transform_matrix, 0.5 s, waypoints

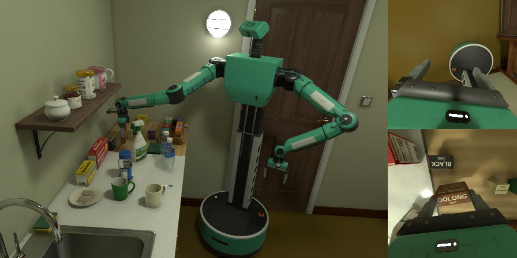R 537 -688 1017, 1 0 -100, -82 -57 0, 83. L 290 299 882, 0 0 -100, 0 -100 0, 110. Base. Camera 1778 488 1804, -81 -42 -41, -48 87 6
right matrix: 0.571 -0.821 0.006 0.537 -0.821 -0.571 -0.001 -0.688 0.005 -0.005 -1.000 1.017; gripper: 0.083
left matrix: 1.000 0.000 -0.002 0.290 0.000 -1.000 0.002 0.299 -0.002 -0.002 -1.000 0.882; gripper: 0.110
base: 0.000 0.000 0.000

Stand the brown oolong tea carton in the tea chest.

right matrix: 0.576 -0.817 0.003 0.435 -0.817 -0.576 0.000 -0.644 0.002 -0.003 -1.000 1.067; gripper: 0.077
left matrix: 1.000 0.000 -0.001 0.289 0.000 -1.000 0.001 0.299 -0.001 -0.001 -1.000 0.882
base: -0.001 -0.001 0.000
